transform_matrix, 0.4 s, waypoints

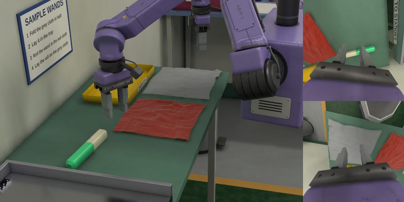R 399 -241 955, -1 0 -100, -50 87 0, 40. L 428 348 960, 0 1 -100, 41 91 1, 40. Base. Camera -203 1374 1559, 41 -80 -43, -90 -43 -4
right matrix: -0.868 -0.496 -0.007 0.399 -0.496 0.868 0.000 -0.241 0.006 0.004 -1.000 0.955; gripper: 0.040
left matrix: -0.910 0.414 -0.004 0.428 0.414 0.910 0.008 0.348 0.006 0.005 -1.000 0.960; gripper: 0.040
base: 0.000 0.000 0.000

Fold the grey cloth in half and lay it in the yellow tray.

right matrix: -0.630 -0.776 -0.003 0.419 -0.776 0.630 -0.006 -0.264 0.007 -0.001 -1.000 0.927
left matrix: -0.737 0.676 0.001 0.435 0.676 0.737 0.002 0.193 0.000 0.002 -1.000 0.927
